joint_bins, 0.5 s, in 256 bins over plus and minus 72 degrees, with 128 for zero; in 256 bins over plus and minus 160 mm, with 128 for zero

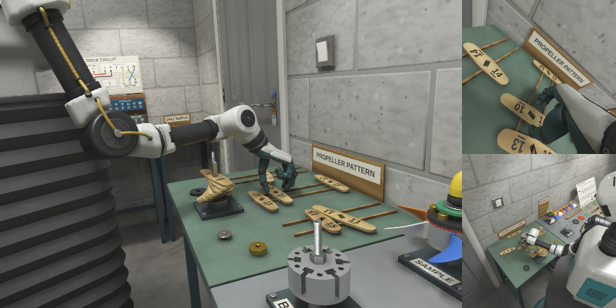R joints 10 10 81 -6 -57 27, 499 -344 31, 0 0 -100, 91 -41 0, 42, tips 15 18 124, 24 76 125, 6 75 125, -10 40 66, -22 39 60. Torso joints 460. Base. Camera -137 -869 322, 65 72 -22, 73 -68 -7

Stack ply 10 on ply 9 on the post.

128 128 125 127 131 128 112 128 128 128 128 128 128 128 128 128 128 128 128 128 128 128 128 128 128 128
